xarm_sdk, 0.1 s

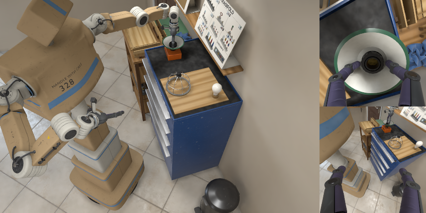R 316 -72 341, -24 73 -64, 94 34 4, 126, tips 0 -74 146, 0 74 147. L 239 759 105, -1 0 -100, -42 91 0, 60, tips 0 39 146, 0 -38 146. Base. Camera 862 -518 1227, -31 52 -79, 88 48 -3
right.set_servo_cartesian([315.6, -71.9, 340.7, 176.8, -50.4, 112.3])
right.set_gripper_position(850)
right.move_thumb(0.0, -74.4, 146.1)
right.move_index(0.0, 73.6, 146.7)
left.set_servo_cartesian([238.8, 759.0, 105.0, 179.9, -0.5, -155.5])
left.set_gripper_position(403)
left.move_thumb(0.0, 38.6, 145.8)
left.move_index(0.0, -37.8, 146.5)
base.move(0.0, 0.0, 0.0)

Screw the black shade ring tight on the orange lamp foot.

right.set_servo_cartesian([315.8, -71.9, 340.6, 176.8, -50.3, 112.3])
left.set_servo_cartesian([238.1, 758.7, 105.0, 179.8, -0.6, -127.2])
left.set_gripper_position(406)
left.move_thumb(0.0, 38.9, 145.8)
left.move_index(0.0, -38.5, 146.5)
base.move(-0.2, 0.2, 0.0)
